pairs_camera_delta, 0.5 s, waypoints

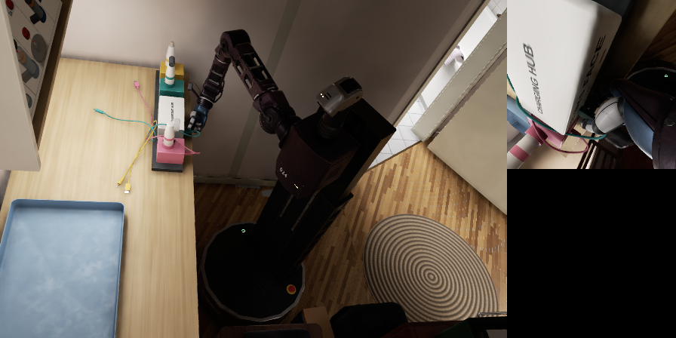R -250 -148 1655, -25 71 -66, -35 57 74, 17, tips 11 23 104, 19 54 105, 7 52 104, -9 35 51, -19 33 47. Base. Camera 1290, 24 -59 -77

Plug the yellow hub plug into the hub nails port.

position x=+18 y=-13 z=+17 rotation rx=+0.0 ry=+0.1 rz=-0.1 grip=+11 thumb thumb_x=+2 thumb_y=-5 thumb_z=+0 index index_x=+0 index_y=+7 index_z=+0 middle middle_x=-3 middle_y=+13 middle_z=+1 ring ring_x=+0 ring_y=+0 ring_z=+3 little little_x=+1 little_y=+0 little_z=+1 | base forward=+0 left=+0 turn_left=+0.0
